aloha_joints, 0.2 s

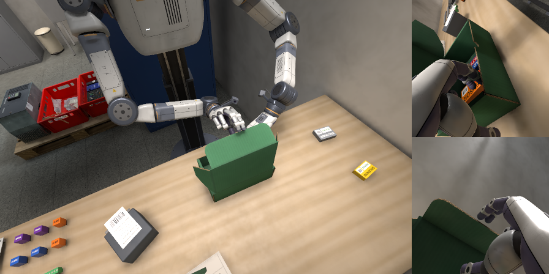R joints 37 3 -101 83 -76 -92 105, 478 126 235, 96 12 -25, 25 2 97, 75, tips 15 4 125, 24 93 124, 8 96 122, -10 41 61, -22 40 55. L joints -1 50 -28 102 83 -42 -79, 426 226 64, 31 -8 -95, -16 98 -14, 72, tips 15 -3 124, 25 -89 126, 5 -91 126, -10 -41 61, -22 -40 55. Torso joints 869. Base. Camera 824 -21 726, -60 8 -79, 26 96 -11
[-0.009, 0.880, -0.494, 1.788, 1.444, -0.727, -1.372, 0.75, 0.015, -0.003, 0.124, 0.025, -0.089, 0.126, 0.005, -0.091, 0.126, -0.010, -0.041, 0.061, -0.022, -0.040, 0.055, 0.640, 0.046, -1.755, 1.455, -1.329, -1.603, 1.826, 0.78, 0.015, 0.004, 0.125, 0.024, 0.093, 0.124, 0.008, 0.096, 0.122, -0.010, 0.041, 0.061, -0.022, 0.040, 0.055, 0.869, 0.000, 0.000, 0.000]

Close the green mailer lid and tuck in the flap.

[-0.010, 0.881, -0.493, 1.788, 1.445, -0.727, -1.373, 0.85, 0.015, 0.002, 0.124, 0.024, -0.095, 0.125, 0.006, -0.095, 0.125, -0.010, -0.041, 0.063, -0.021, -0.039, 0.059, 0.640, 0.046, -1.755, 1.455, -1.329, -1.604, 1.826, 0.88, 0.015, -0.002, 0.125, 0.024, 0.096, 0.125, 0.006, 0.097, 0.124, -0.010, 0.041, 0.063, -0.021, 0.038, 0.058, 0.869, 0.000, 0.000, 0.000]
